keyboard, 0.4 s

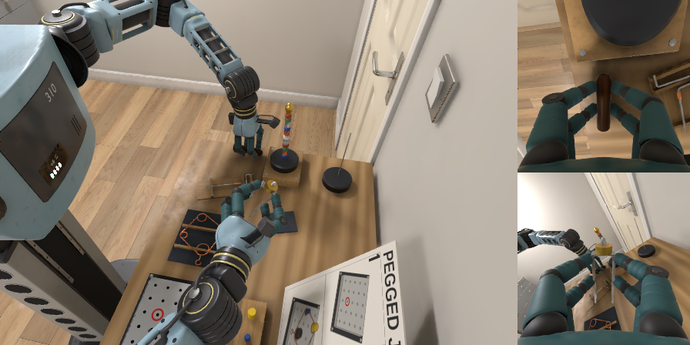R 5 472 347, 30 13 94, 80 50 -32, 24, tips 19 -20 130, 19 20 130, -19 20 130, -19 -20 130. L -20 668 664, 8 100 -3, -30 0 -95, 14, tips 19 15 129, 19 -15 129, -19 -14 129, -19 14 129. Base. Camera 699, 0 76 65, 100 -1 0

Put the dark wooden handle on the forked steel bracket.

R> x15 L> d1 r7 s1 x14
